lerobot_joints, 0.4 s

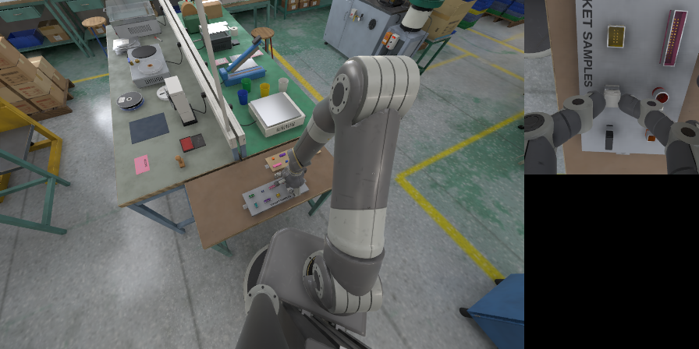R joints -23 37 4 128 -14 18 -15, 423 179 56, 0 0 -100, 70 72 0, 12, tips 0 -19 175, 30 95 176, 0 17 177, -30 96 176. Torso joints 832. Base. Head 20 60. Camera 3 180 884, 47 17 -87, 34 -94 0
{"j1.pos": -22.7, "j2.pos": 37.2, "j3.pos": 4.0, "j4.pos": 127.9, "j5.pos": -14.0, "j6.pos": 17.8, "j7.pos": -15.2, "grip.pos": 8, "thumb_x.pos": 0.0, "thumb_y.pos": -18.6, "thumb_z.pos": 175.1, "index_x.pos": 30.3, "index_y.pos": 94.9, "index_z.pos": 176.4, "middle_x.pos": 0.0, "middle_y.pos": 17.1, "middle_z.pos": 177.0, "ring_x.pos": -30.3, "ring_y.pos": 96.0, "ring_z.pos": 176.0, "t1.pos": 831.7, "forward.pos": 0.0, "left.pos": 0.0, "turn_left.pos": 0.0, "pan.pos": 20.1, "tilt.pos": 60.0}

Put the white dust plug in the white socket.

{"j1.pos": -22.7, "j2.pos": 37.2, "j3.pos": 3.9, "j4.pos": 127.9, "j5.pos": -14.0, "j6.pos": 17.7, "j7.pos": -15.2, "grip.pos": 9, "thumb_x.pos": 0.0, "thumb_y.pos": -20.7, "thumb_z.pos": 175.1, "index_x.pos": 30.3, "index_y.pos": 94.8, "index_z.pos": 176.4, "middle_x.pos": 0.0, "middle_y.pos": 18.3, "middle_z.pos": 177.1, "ring_x.pos": -30.3, "ring_y.pos": 95.6, "ring_z.pos": 176.2, "t1.pos": 831.7, "forward.pos": 0.0, "left.pos": 0.0, "turn_left.pos": 0.0, "pan.pos": 20.1, "tilt.pos": 60.0}
